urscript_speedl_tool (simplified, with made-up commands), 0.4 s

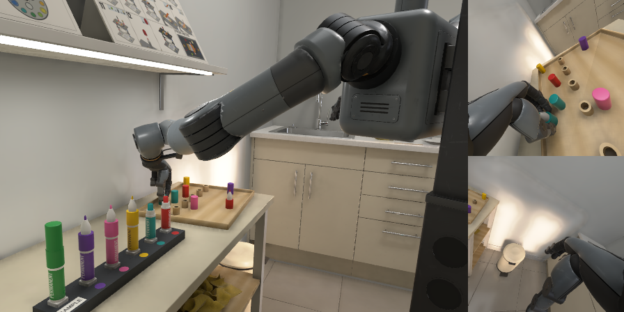R 446 76 1306, 0 100 0, -70 0 71, 96, tips 17 -13 122, 29 106 123, 6 107 125, -18 107 121. L -212 322 1008, 0 100 0, -3 0 -100, 21, tips 17 -27 124, 25 -65 125, 6 -64 124, -13 -40 66. Base. Camera 358, 1 18 98, 100 -4 0

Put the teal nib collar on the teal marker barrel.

right: speedl(in_tool([0.000, 0.000, 0.000, 0.00, 0.00, 0.00]), a=5)
right: rq_move(0)
right: set_thumb([0.000, 0.000, 0.000])
right: set_index([0.000, 0.000, 0.000])
right: set_middle([0.000, 0.000, 0.000])
right: set_ring([0.000, 0.000, 0.000])
left: speedl(in_tool([0.001, 0.006, -0.067, 0.00, 0.00, -0.02]), a=5)
left: rq_move(246)
left: set_thumb([0.002, -0.024, -0.006])
left: set_index([0.000, 0.010, -0.003])
left: set_middle([0.000, 0.004, -0.004])
left: set_ring([0.000, -0.001, -0.011])
set_base([0.000, 0.000, 0.000])
